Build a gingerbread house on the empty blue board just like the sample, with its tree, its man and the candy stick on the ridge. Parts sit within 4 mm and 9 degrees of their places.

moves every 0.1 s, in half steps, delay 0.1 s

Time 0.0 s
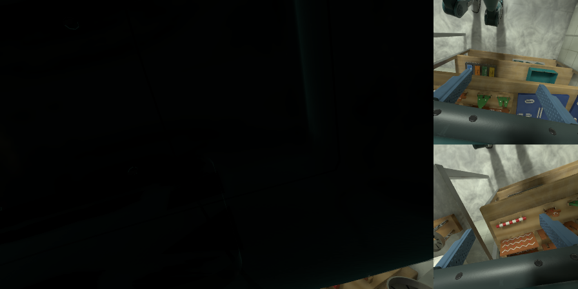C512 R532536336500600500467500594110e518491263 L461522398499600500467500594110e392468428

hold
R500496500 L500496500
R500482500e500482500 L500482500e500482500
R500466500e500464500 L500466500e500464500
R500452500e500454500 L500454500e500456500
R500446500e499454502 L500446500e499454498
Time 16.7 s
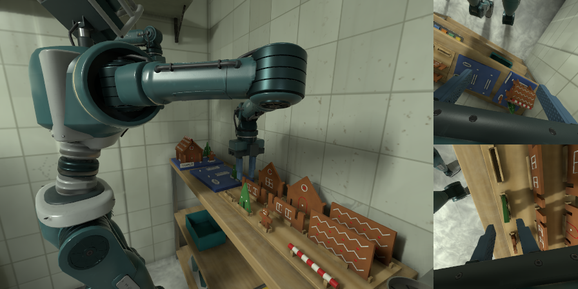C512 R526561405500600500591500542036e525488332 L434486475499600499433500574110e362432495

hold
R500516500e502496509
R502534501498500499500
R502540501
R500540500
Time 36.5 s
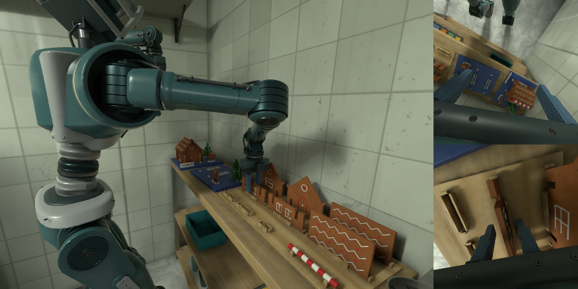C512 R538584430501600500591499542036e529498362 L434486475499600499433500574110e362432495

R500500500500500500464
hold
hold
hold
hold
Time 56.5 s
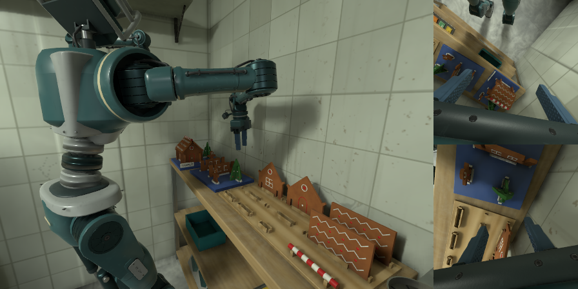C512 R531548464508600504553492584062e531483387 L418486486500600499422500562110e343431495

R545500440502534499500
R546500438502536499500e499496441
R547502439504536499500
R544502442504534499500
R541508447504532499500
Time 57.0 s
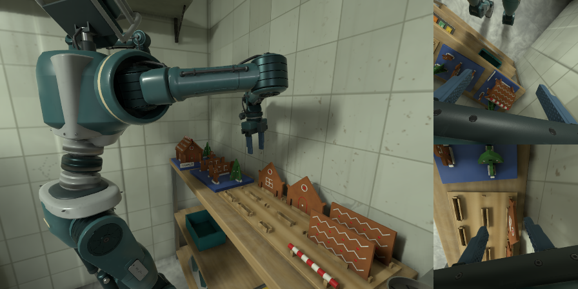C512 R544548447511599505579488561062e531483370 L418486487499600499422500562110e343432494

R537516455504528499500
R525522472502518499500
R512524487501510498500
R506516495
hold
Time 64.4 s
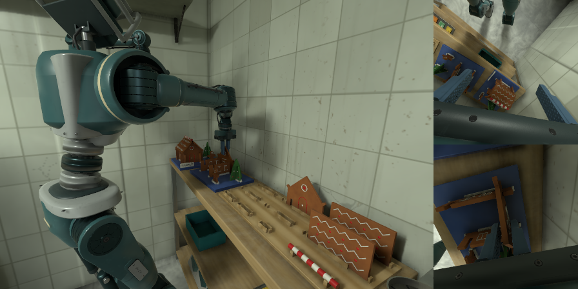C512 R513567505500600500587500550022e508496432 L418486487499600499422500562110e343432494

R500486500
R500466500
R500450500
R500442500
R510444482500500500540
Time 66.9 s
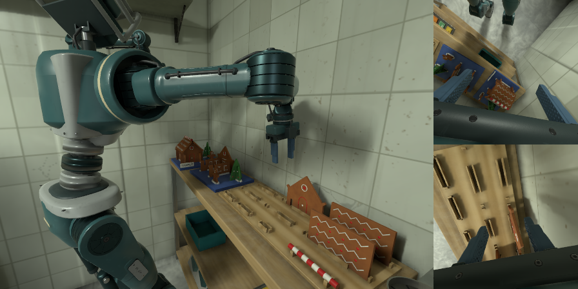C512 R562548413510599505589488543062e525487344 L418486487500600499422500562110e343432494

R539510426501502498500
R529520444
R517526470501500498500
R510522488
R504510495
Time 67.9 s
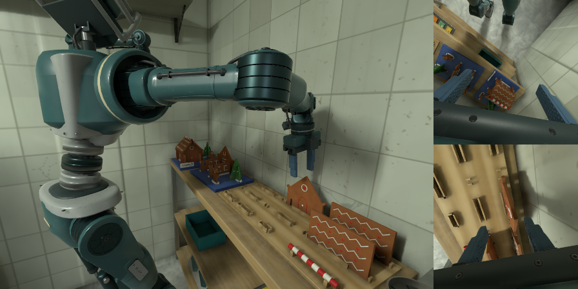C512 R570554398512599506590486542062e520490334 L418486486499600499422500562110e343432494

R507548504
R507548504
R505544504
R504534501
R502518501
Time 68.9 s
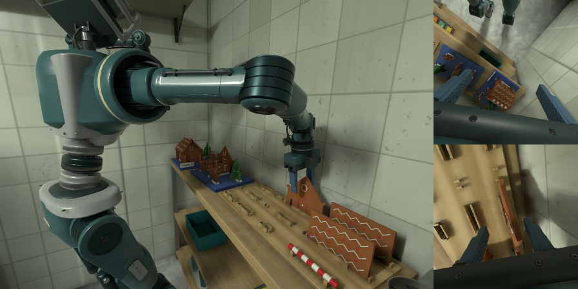C512 R572568399512599506590486541056e522491339 L418486487499600499422500562110e343432494

R500500500500500500460
R500500500500500500460
R500500500500500500467
hold
hold
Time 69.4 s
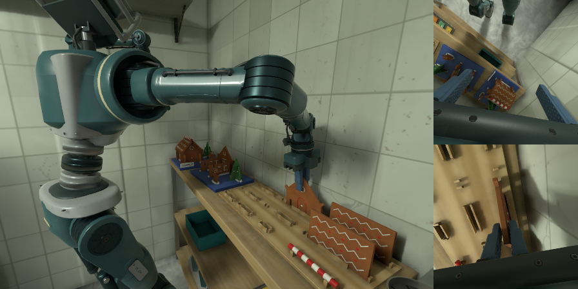C512 R572568399512599506590486541011e523491339 L418486487499600499422500562110e343432494

hold
hold
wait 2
R500480500
R497458503
R482444520499500502500
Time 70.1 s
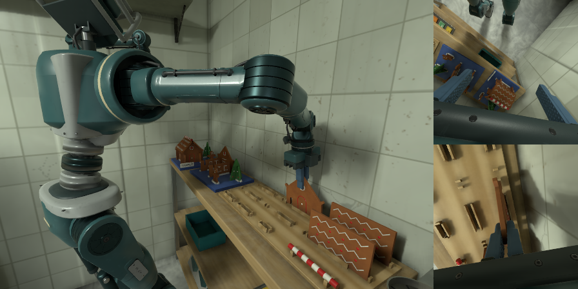C512 R572565399512599506590486541007e522491339 L418486487499600499422500562110e343432494

R467434540499498504500
R457428552
R452428555498498501500
R449434558497498503500
R445440565499498504500
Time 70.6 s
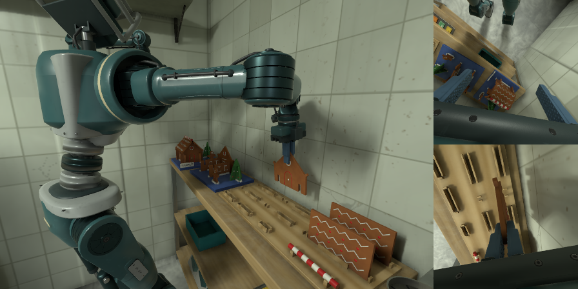C512 R561546411511599505590489543007e523489340 L418486486499600499422500562110e343432494

R442452568499498504500
R439462571499498504500e519478554
R436474575499498504500
R433482578499498502500
R433494578499498502500
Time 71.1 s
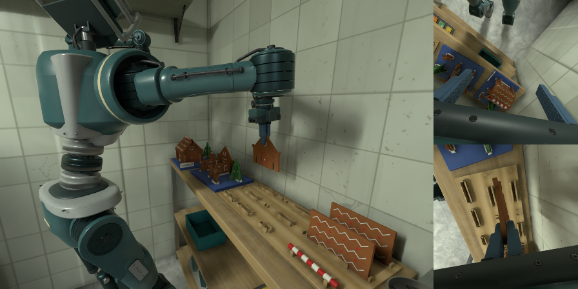C512 R545536431507600503589492545007e528484354 L418486486499600499422500562110e343432494

R432498580499498504500
R433500578499498504500
R430500579499496504500
R432500580
R435500579499498502500e494490588
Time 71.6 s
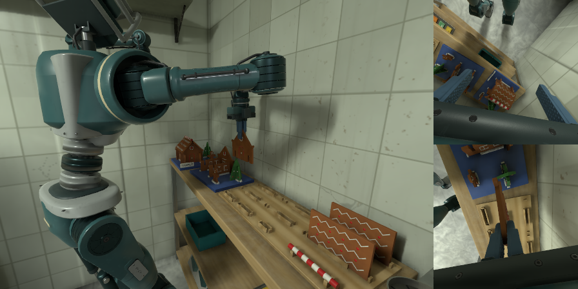C512 R526535453505600502588495547007e531482375 L418486486499600499422500562110e343432494

R433500578499498504500e488486588
R433500578
R433504578499498502500
R433506578
R435514577499498502500
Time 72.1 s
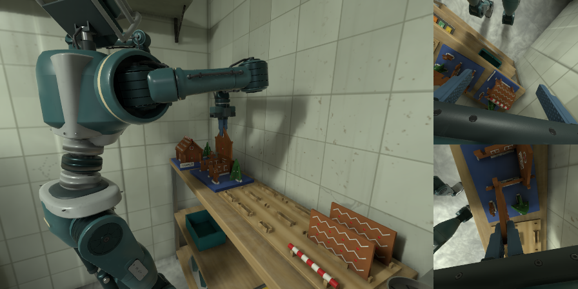C512 R507536475502600500587498548007e527480400 L418486486499600499422500562110e343432494

R436524573501498504500
R446538563501498504500
R458546548
R474542530500498500500
R490532514
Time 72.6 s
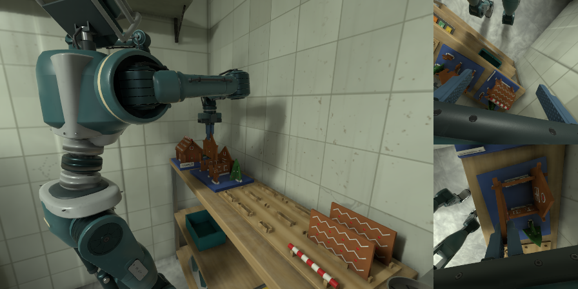C512 R492545491500600499587500550007e518484420 L418486487499600499422500562110e343432494

R496518505
hold
hold
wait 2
R500508500
R500516500
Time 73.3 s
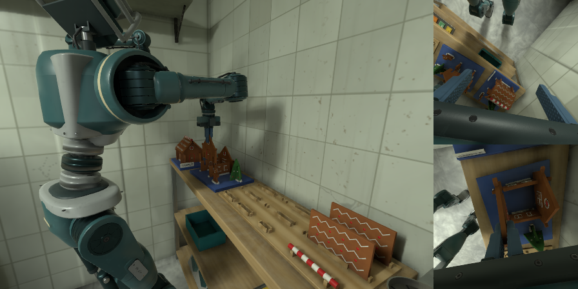C512 R492548493500600500587500550007e516486422 L418486487499600499422500562110e343432494

R501518498
R501520498
R500528500502500501500
R500534500
R500534500
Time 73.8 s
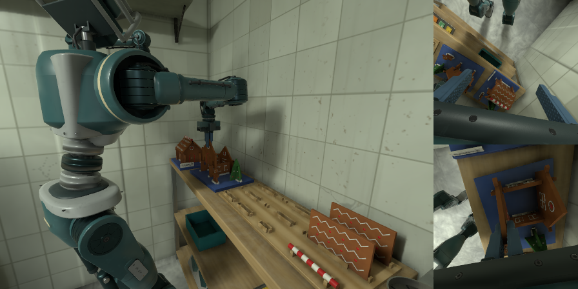C512 R492555493500600500587500550007e516489422 L418486487499600499422500562110e343432494

R500532500
R500532500
R500536500
R500532500
R498524499
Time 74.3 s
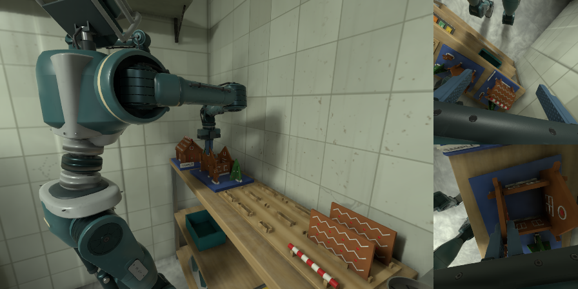C512 R492564492500600500587500550007e516494423 L418486487499600499422500562110e343432494

R498512499
hold
R500504500
hold
R500504500500500500515
hold
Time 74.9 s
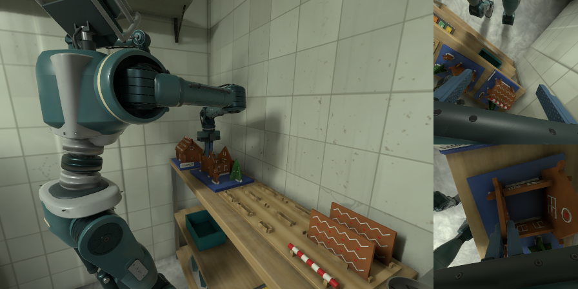C512 R492566492500600500587500550008e515496423 L418486486500600499422500562110e343432494

hold
hold
R500496500
R500478500
R500458500
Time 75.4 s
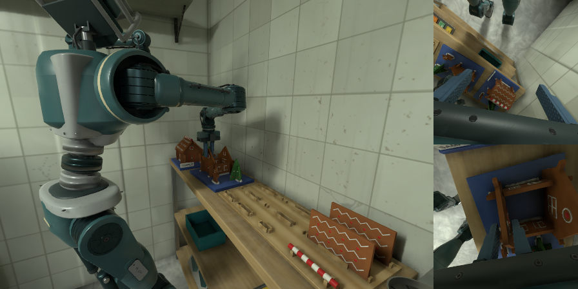C512 R492566492500600500587500550022e515496423 L418486487499600499422500562110e343432494

R500444500e505466497 Le500500500
R498442493500500500514e508466494
R494454465e522472469
R495468432e535480446
R516482413499502502500e543486425
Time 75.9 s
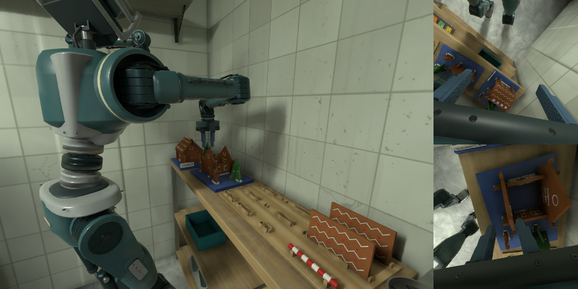C512 R491552487500600500587499550036e518488420 L418485487500600499422500562110e343431495

R540492408e543490411 Le501508498
R558496411
R564498413498502499500
R565500415
R565502415
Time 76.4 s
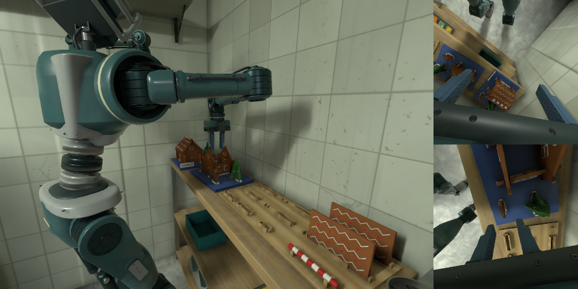C512 R504550463500600501587500549036e529486396 L418485487500600499422500562110e343432494

R566500413500502500500
R565500415
R565500415498502499500
R565500415
R567500416e483498411
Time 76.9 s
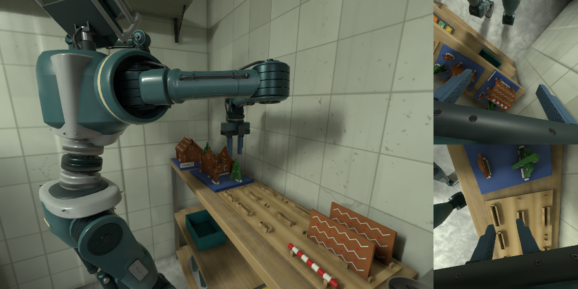C512 R522550439500600500588500547036e531487368 L418486486500600499422500562110e343432494

R567500416500502500500
R565500417
R565500417498502499500
R565498417498502499500
R565500417
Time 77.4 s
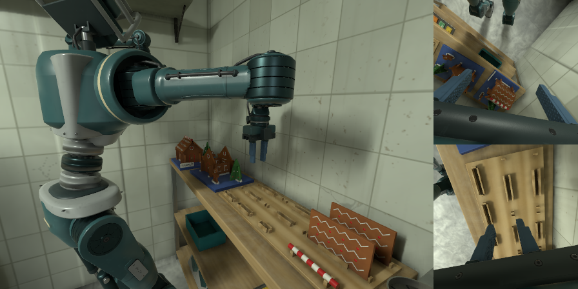C512 R540550416500600500589500546036e525488345 L418486486500600499422500562110e343432494

R567500416500502500500
R565500415
R565500415498502499500
R567500416
R567498416499502498500
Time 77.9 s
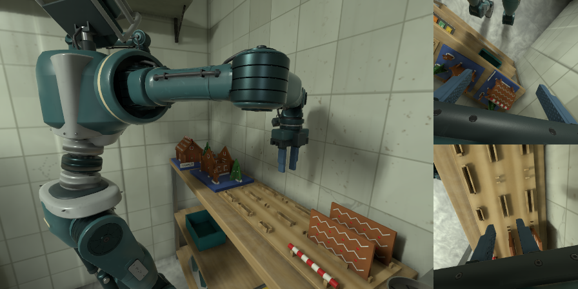C512 R558550393500600500589500545036e518490331 L418486486500600499422500562110e343432494

R565500417
R566504418500502500500
R570508419500502500500
R572516428
R575528437498502499500
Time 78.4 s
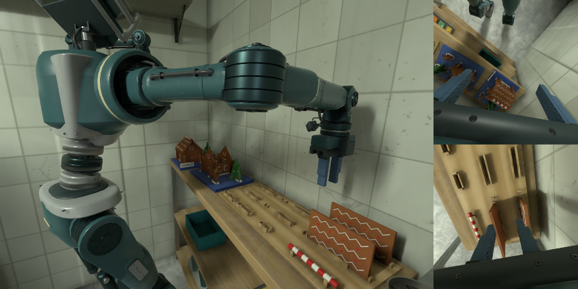C512 R577551369500600500590500543036e515490328 L418486486500600499422500562110e343432494

R570542461
R561552483499502498500
R541548496e527502543
R521536500e517502526
R508520502e507500511
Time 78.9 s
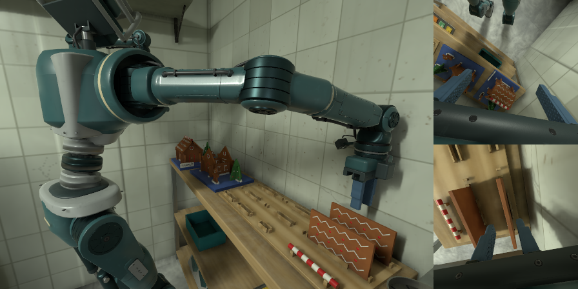C512 R592563362500600500591500542036e522491339 L418485487500600499422500562110e343431494

hold
R499500502
hold
hold
R501516502502500501500
R501532502
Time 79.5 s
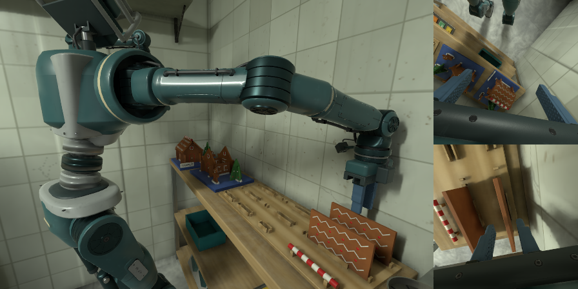C512 R593564362500600500591500542036e523491340 L418486486500600499422500562110e343432494

R501540502
R500540500
R500534500
R500524500
R500514500
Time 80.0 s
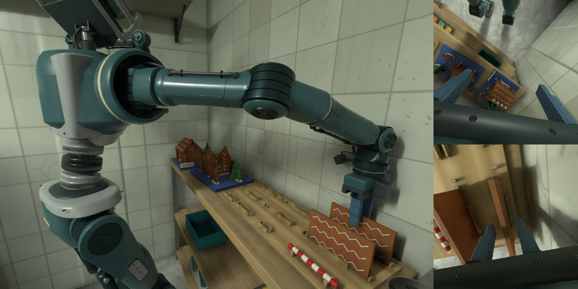C512 R593574362500600500591500542036e525493344 L418486486499600499422500562110e343432494

hold
hold
R500500500500500500464
hold
hold
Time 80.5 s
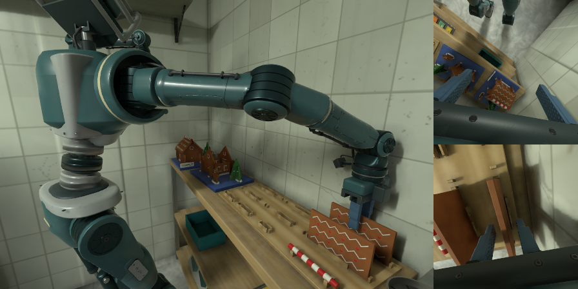C512 R593576362500600500591500542034e525494344 L418486487499600499422500562110e343432494

hold
hold
hold
hold
hold
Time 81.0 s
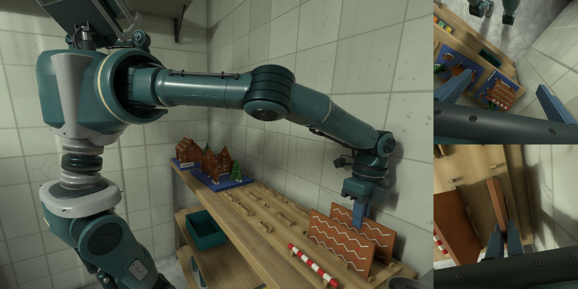C512 R593576362500600500591500542007e525494344 L418486486499600499422500562110e343432494

R500480500
R497458503
R482436511505512504500
R463422520510524507500
R454416528512528510500
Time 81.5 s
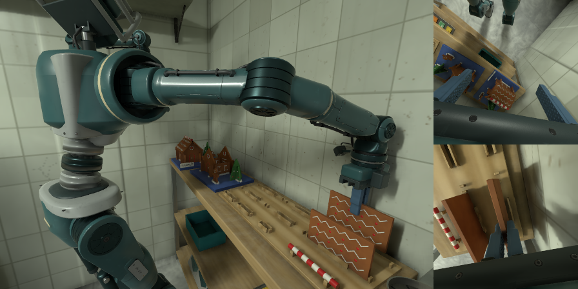C512 R590565364499600503593500536007e523492340 L418486487499600499422500562110e343432494

R448414535513530512500
R444424546513530512500
R439432557512530514500
R438448569512530514500
R437462579512530514500
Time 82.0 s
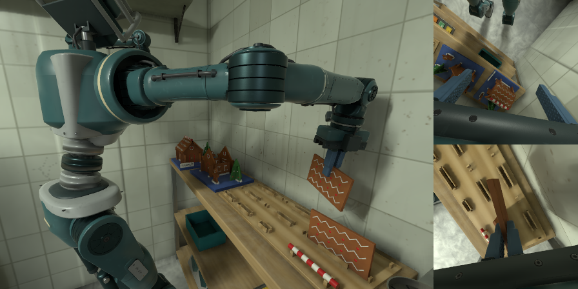C512 R575544376491598516599508509007e516490329 L418486486499600499422500562110e343432494

R434478587510530516500
R438490590509530517500
R439496592511528518500
R441498591511528518500
R441498591509528517500
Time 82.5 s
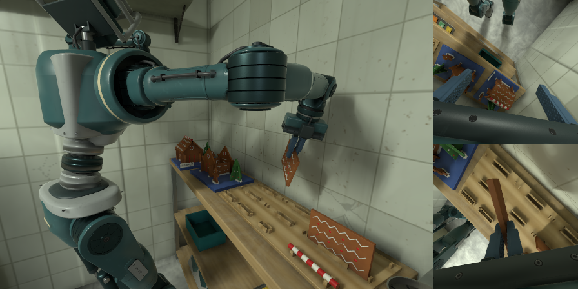C512 R558540400483594529596522483007e516489329 L418486487499600499422500562110e343432494

R441498591509528519500
R441498593509528519500
R441498593508528521500
R441498591508528521500
R439498590508528521500e521492535 Le498500499
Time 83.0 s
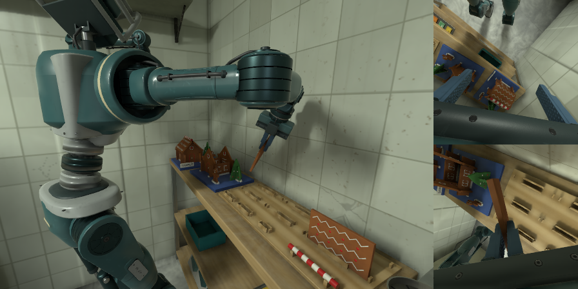C512 R542540425476588541582541461007e520489335 L418486486499600499422500562110e343432494

R442498589506526521500
R443496592506526523500
R440498589505524525500
R442496589505524525500
R441496591505524525500
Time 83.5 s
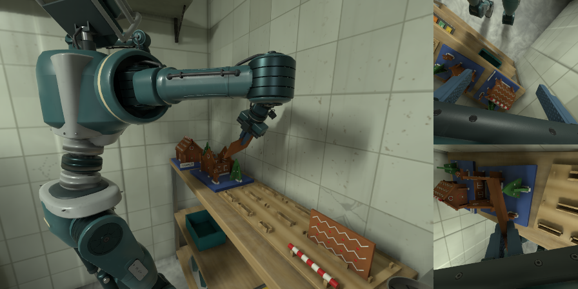C512 R525539450469579552560559446007e526488347 L418486487499600499422500562110e343432494

R441498591505524525500e518494560
R442498589504520522500
R444498590503516518500
R444500588503510509500
R444500588
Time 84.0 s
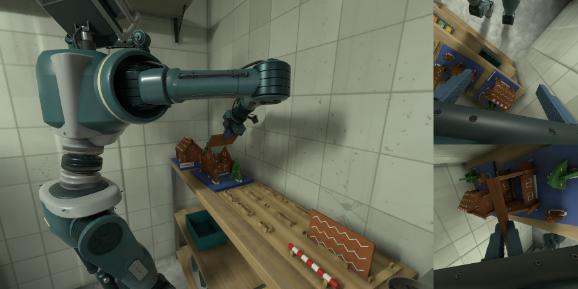C512 R509539475465571561536570439007e531487366 L418486487499600499422500562110e343431494

R446502588
R450506589e492488602
R459520588
R473536584
R499554560
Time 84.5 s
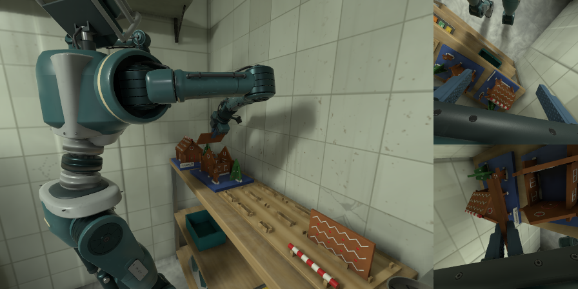C512 R495542499465571561536571439007e530486392 L418486487499600499422500562110e343432494

R521562534
R526554512
R519538499
R509518498
R502506499
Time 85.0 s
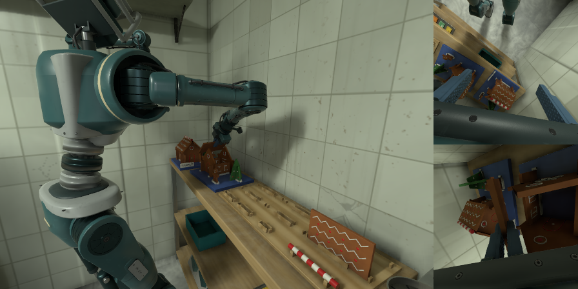C512 R499555506465571561536571439007e528495401 L418486486499600499422500562110e343432494

hold
hold
R501506496499500502500
R500514494
R502516494
R504516493
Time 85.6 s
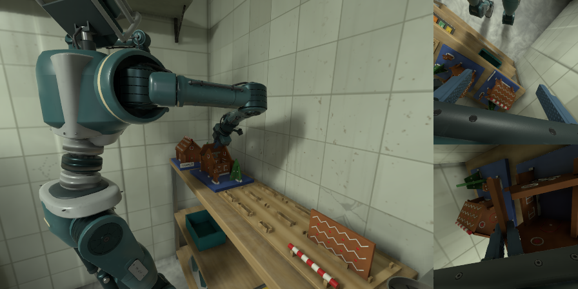C512 R499557505464570561535571439007e528496400 L418486487499600499422500562110e343432494

R504516493
R504514495
R503508497
hold
hold
